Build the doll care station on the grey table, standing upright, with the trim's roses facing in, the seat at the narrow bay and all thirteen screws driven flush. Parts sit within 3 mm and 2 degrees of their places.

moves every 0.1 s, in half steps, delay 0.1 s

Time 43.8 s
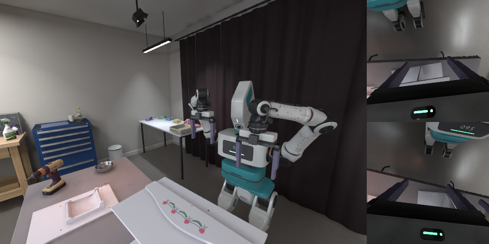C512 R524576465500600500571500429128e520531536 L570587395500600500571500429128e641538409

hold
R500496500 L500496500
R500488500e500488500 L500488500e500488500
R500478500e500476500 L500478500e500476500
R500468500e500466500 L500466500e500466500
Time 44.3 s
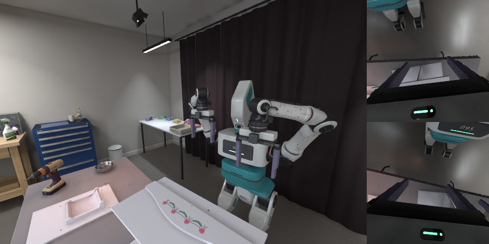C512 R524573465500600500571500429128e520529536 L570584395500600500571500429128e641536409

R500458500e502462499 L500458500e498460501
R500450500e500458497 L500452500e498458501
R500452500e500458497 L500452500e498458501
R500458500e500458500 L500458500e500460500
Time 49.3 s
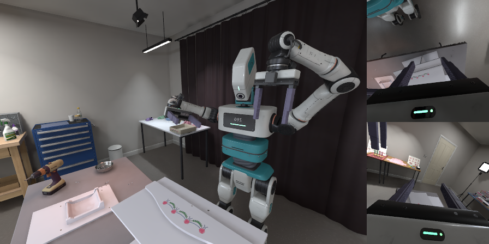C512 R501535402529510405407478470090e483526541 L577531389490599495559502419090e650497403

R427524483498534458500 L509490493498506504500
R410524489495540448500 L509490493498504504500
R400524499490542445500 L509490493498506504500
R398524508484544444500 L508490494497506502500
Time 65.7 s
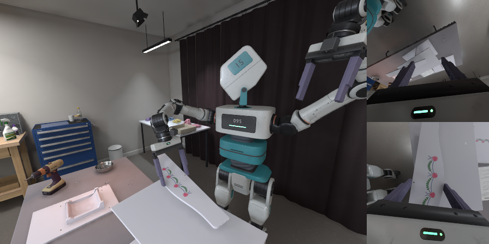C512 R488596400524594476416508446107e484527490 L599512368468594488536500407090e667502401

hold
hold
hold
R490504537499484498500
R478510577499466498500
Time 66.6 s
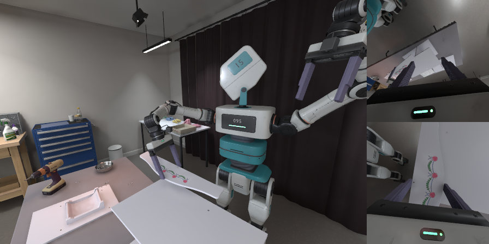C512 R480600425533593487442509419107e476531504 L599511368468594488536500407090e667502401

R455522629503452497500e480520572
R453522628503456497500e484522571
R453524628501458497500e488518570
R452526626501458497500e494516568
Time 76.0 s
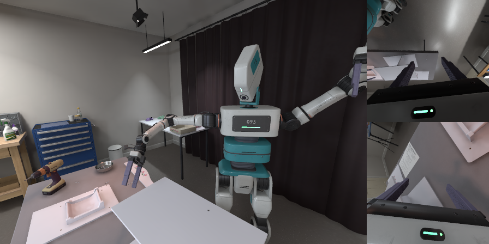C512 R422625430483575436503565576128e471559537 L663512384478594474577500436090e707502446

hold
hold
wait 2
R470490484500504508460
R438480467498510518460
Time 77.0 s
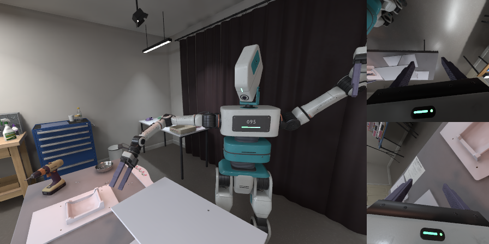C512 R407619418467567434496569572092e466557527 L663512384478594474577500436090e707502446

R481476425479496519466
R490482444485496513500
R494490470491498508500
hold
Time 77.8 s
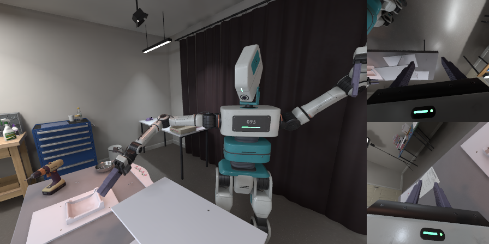C512 R401613401459550424484578560040e463555515 L663512384478594474577500436090e707502446

R510496467483494502500
R507494469483494505500
R533492456472484501500
R574492436456466499500
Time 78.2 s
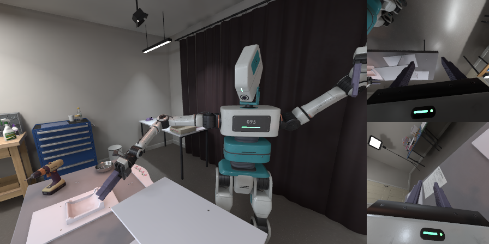C512 R404612393463537415479586547040e462555510 L663512384478594474577500436090e707502446

R602496461451456493500
R610500517454452485500
R603504572464452478500
R591510607476456476500
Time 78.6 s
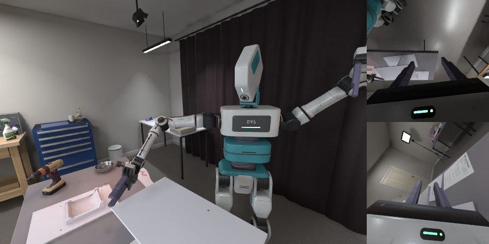C512 R426612390496507400478597508040e461558505 L663512384478594474577500436090e707502446

R573512617488462475500
R558512612498470477500
R542510594502476482500
R530508572504482486500
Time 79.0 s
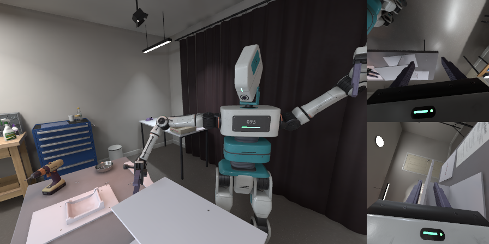C512 R441615414521499402495600498040e462557512 L663512384478594474577500436090e707502446

R516504545503490492500
R505500517502496496500
hold
hold
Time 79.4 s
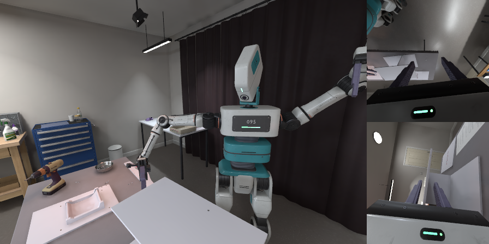C512 R444616422528500404501600500040e462556514 L663512384478594474577500436090e707502446

hold
hold
hold
R507500478
R514500455500500503500
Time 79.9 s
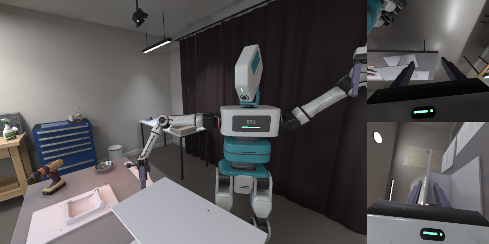C512 R444616421528500404501600500040e462556513 L663512384478594474577500436090e707502446

R517500441
R517500439
R519500437500502500500
R517500439
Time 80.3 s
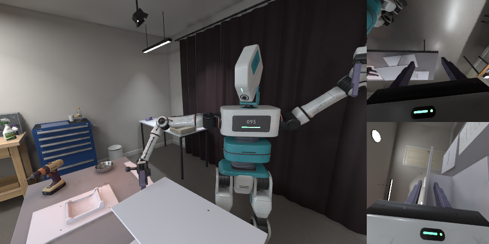C512 R448616409528500404500600500040e462558510 L663512384478594474577500436090e707502446

R514500447
R511500458
R505500476
R502500493
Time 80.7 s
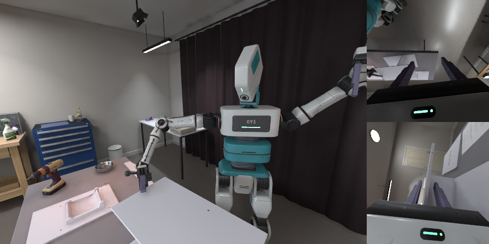C512 R451616398527500404500600500040e461559504 L663512384478594474577500436090e707502446

hold
R500500500500500500461
R500500500
hold
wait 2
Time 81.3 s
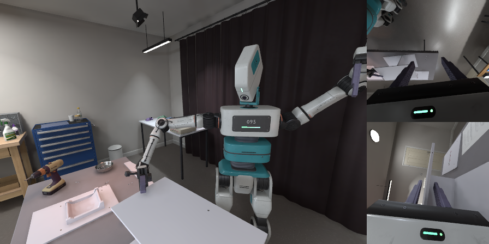C512 R451616398527500404500600500032e461559504 L663512384478594474577500436090e707502446

hold
hold
hold
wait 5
Re497496494
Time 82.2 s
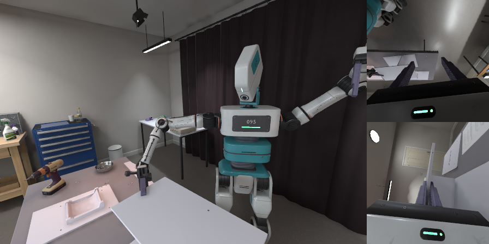C512 R451615398527500404500600500009e461559504 L664512384478594474577500436090e707502446

hold
Re496494490
R499502501
R492478510505500506500
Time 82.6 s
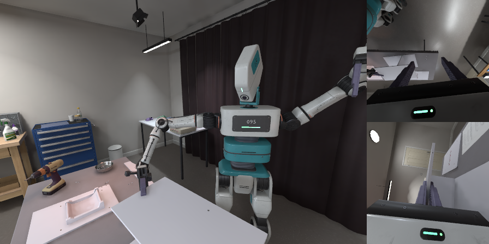C512 R451615398527500404500600500009e461558503 L664512384478594474577500436090e707502446

R484448518511498512500
R473420524515498516500
R472412528517500519500e521484595 Le500498500
R470410527517502519500
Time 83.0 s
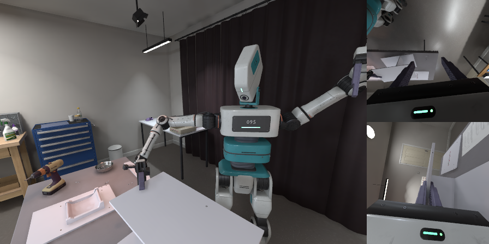C512 R448605401529508405493600507009e464556520 L663511384478594474577500436090e707502446

R470410524517504522500
R472402523519504524500
R473398521520504525500
R478402517520504525500
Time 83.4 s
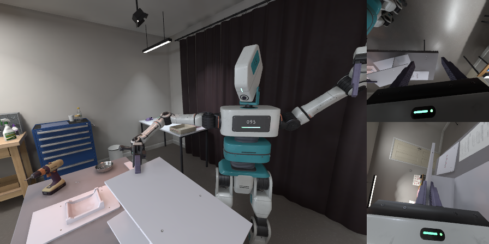C512 R444589405527522406481597517009e467552528 L663512384478594474577500436090e707502446

R482406513520504525500
R487406512524504527500
R490408509527504530500
R506414497525502531500e495476480
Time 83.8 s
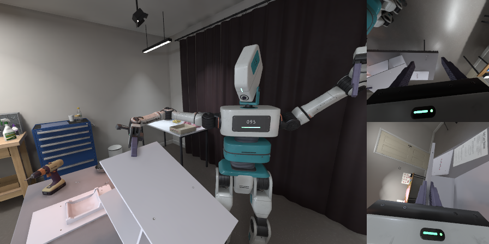C512 R441568407521542411464587533010e468542530 L663512384478594474577500436090e707502446

R522422483524502530500
R538436468524504527500
R547448460523502525500
R553460455520502522500
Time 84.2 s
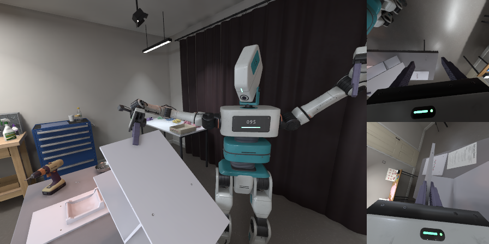C512 R448555401512558419449574545010e464543519 L663512384478594474577500436090e707502446

R553470455517504519500e472596353 Le501500499
R553478455517504519500e491578344
R564478445519502521500
R565482441520502519500
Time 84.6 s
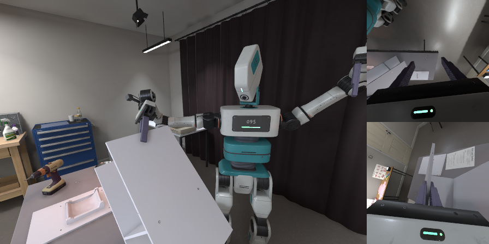C512 R459550392506565424443564551010e461556498 L663511384478594474577500436090e707502446

R564488442520502519500
R564494442519502521500e531474394
R564500442520502522500e535470401
R561504439522500521500e546462405
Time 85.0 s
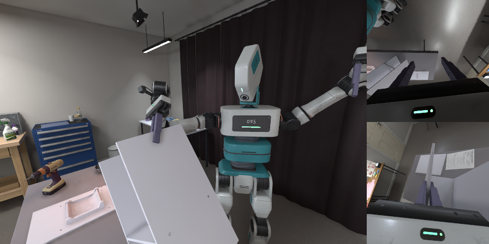C512 R473546379497572431437553557010e466556472 L664512384478594473577500436090e707502446

R561510439522500521500e550468412
R560516441522500521500e554460419
R558522442522502521500e555452429
R555526442522502521500
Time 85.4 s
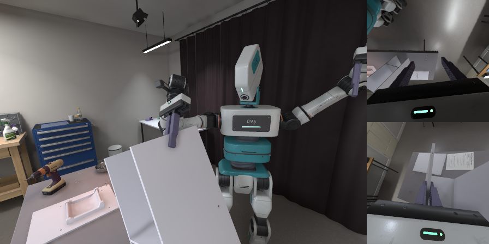C512 R488546366489578438432539562009e475549454 L664512384478594473577500436090e707502446

R554532443522500521500
R554536443522500521500
R551540443523500520500
R545544448522500521500
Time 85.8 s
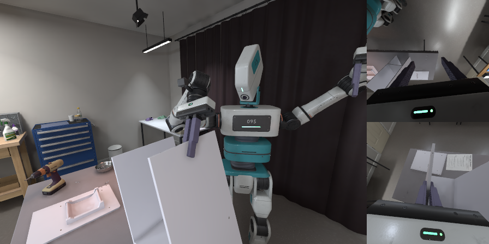C512 R502548353480582446428526565009e489542441 L664512384478594473577500436090e707502446

R538546455520502519500
R530546462519502518500
R523544469518502516500
R514542477516502515500
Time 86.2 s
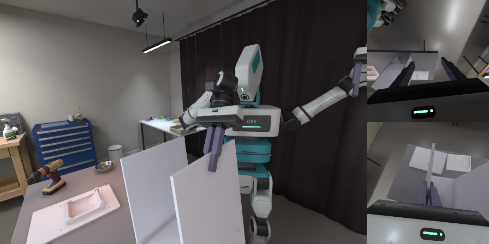C512 R515553341472584453427513567009e506537431 L664512384478594473577500436090e707502446

R507540483515502513500
R501536489514502512500
R496534493512502511500
R489530499
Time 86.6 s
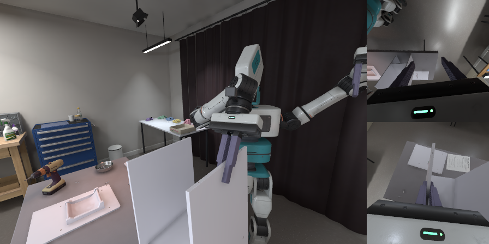C512 R521557336468585458426506567009e518534427 L664512384478594473577500436090e707502446

R483526505
hold
hold
hold
hold
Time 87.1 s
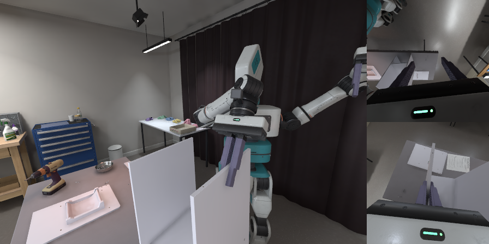C512 R523558334467585458426504567009e521534426 L664512384478594474577500436090e707502446

hold
R483526505508502509500
R487530501509502510500
R489532499
R489532499511502509500
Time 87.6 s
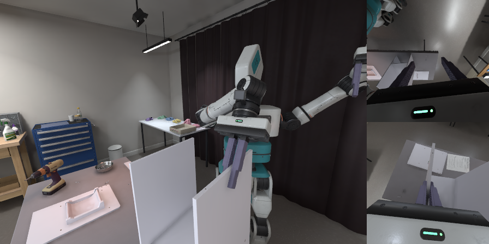C512 R524559333466585459426503567009e523533425 L664512384478594474577500436090e707502446

R487532498511502509500
R486530499
R481528503510502508500
hold
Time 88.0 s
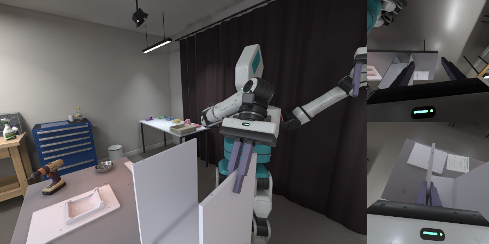C512 R526560331464585461426500567009e532532425 L664512384478594474577500436090e707502446

hold
R499492501500500500500
hold
hold
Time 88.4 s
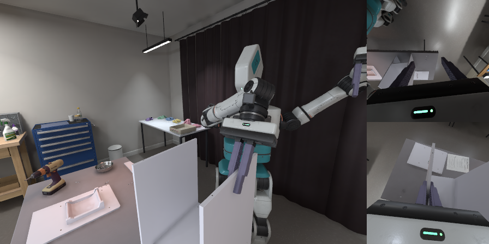C512 R526560331465585461426500567009e532532425 L663512384478594474577500436090e707502446

R497492503
R503488503500500500500
hold
hold
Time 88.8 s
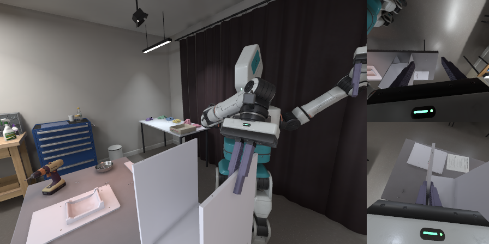C512 R526560331464585461426500568009e533531425 L663512384478594474577500436090e707502446

hold
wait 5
R503498503500500500527
hold
hold
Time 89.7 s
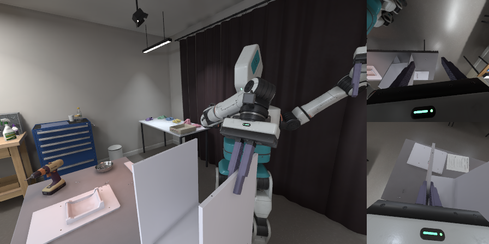C512 R526560331464585461427500568009e533531425 L663512384478594474577500436090e707502446

hold
hold
hold
hold
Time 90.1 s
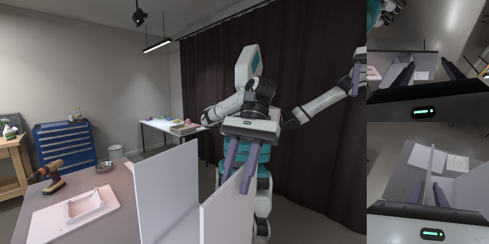C512 R527559331464585461426500568036e533530425 L664511384478594474577500436090e707502446

hold
hold
hold
hold
R499490517508500506500
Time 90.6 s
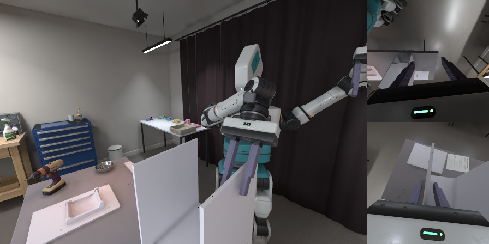C512 R526560331464585461427500568036e533531425 L663512384478594474577500436090e707502446

R503474533
R519446539
R529432535499498499500
R540446526493490493500
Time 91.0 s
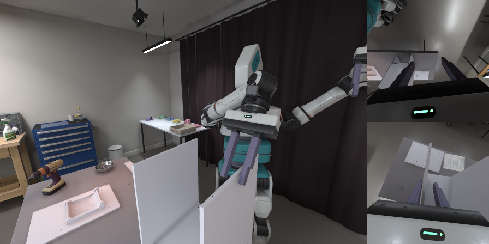C512 R529552337462585463426496568036e532526426 L663512384478594474577500436090e707502446

R544474519487484485500
R539488516484482482500
R544492516481480479500
R560492521474474475500
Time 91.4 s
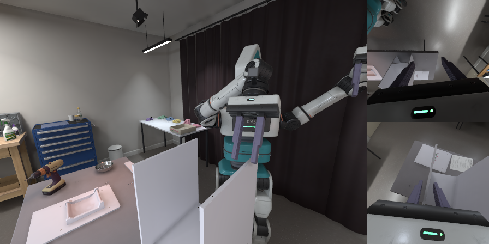C512 R537545341473584453420508560036e521529427 L663512384478594474577500436090e707502446

R571492528469466469500
R577490538468462464500
R582488549465460461500e429592523
R586486562462458461500
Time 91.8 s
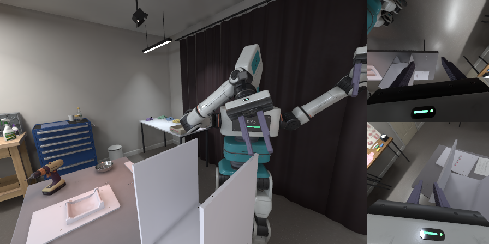C512 R554543349510571430414542530036e500547432 L663512384478594474577500436090e707502446

R584482575462458461500
R573480590464458460500
R563478602464458460500
R547478611462458461500
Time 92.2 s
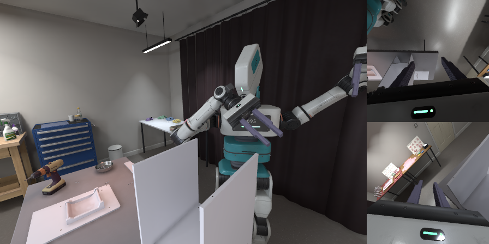C512 R570539367550540423427568489036e488569442 L664512384478594474577500436090e707502446

R532478616462458461500
R518478616462456461500
R506478614462456461500e483604612
R493478606462456461500e507604607
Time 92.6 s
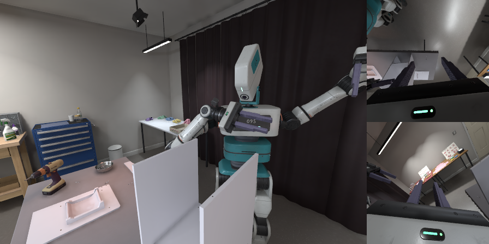C512 R576535389575506435454576454036e482586458 L663512384478594474577500436090e707502446

R484478598462458461500e547612584
R476476592461460460500e593620556
R470478589461460460500e626612532
R466480587461458460500
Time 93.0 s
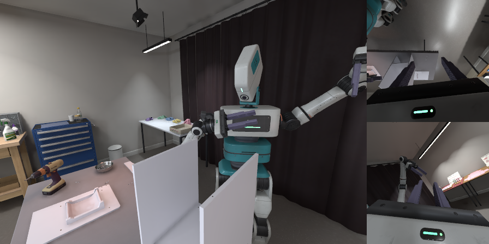C512 R573530415588464469498563423036e498616478 L663512384478594474577500436090e707502446

R462482583461458460500
R462486575462460461500
R464490565465464464500
R471494551473472473500
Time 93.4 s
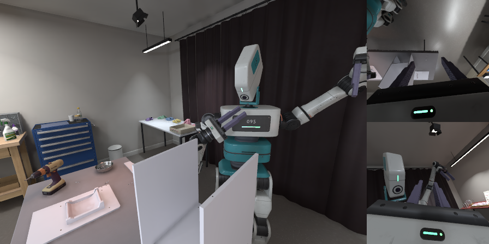C512 R566526430579439503533539414036e516624478 L663512384478594474577500436090e707502446

R477496537480478481500
R486498521489488488500
hold
R500500500
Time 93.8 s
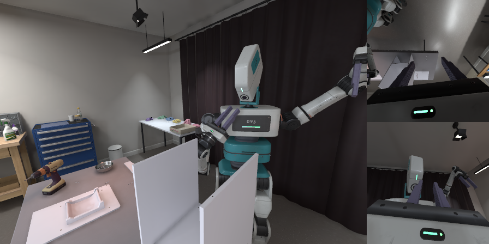C512 R561525439566430525551519416036e526626475 L663512384478594474577500436090e707502446

hold
hold
B493500509
B481499527
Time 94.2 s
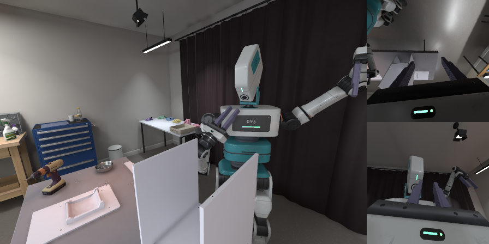C512 R561525439566430525552519416036e526626475 L664512384478594474577500436090e707502446

L504498507 B469499544
R505496509 B462499553
R502498503500498500500 L504498505 B463498552
B470498541
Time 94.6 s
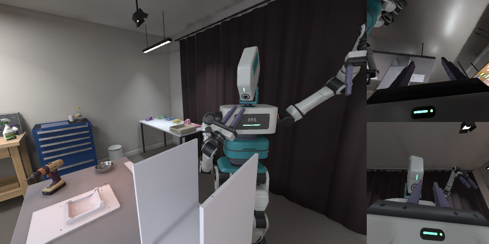C512 R573525450562430536564519426036e533625479 L683511412482594470586500449090e716502479

R497502495500500500500 B483499523
R497502495 L496502493
L497504490
hold
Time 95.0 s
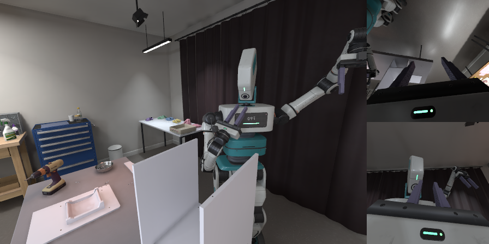C512 R576525453560430538567518428036e534625481 L687511419483594469588500452090e718502489

hold
hold
hold
hold
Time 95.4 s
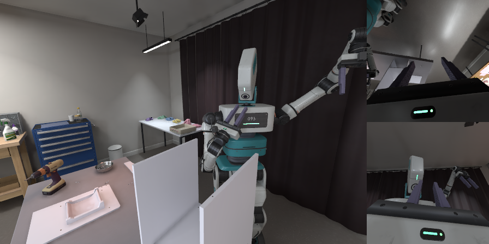C512 R575525452560430538567519428036e534625480 L686512418483594470588500452090e717502488

hold
hold
R500504500 L500504500
R500516500e500516500 L500516500e500516500
R500532500e499534498 L500532500e497532499
